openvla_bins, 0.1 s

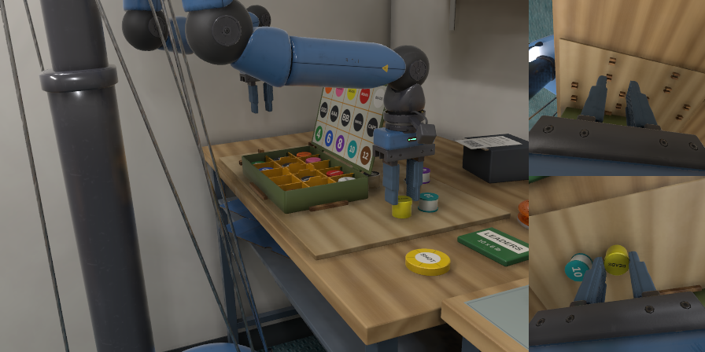R 247 33 905, 6 95 31, -95 15 -28, 34. L -7 -184 1350, 6 95 31, 93 -17 33, 29. Base. Camera 376, -6 -95 -31

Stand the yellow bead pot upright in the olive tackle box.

129 120 127 128 128 128 65 128 128 128 128 128 128 80 128 128 128
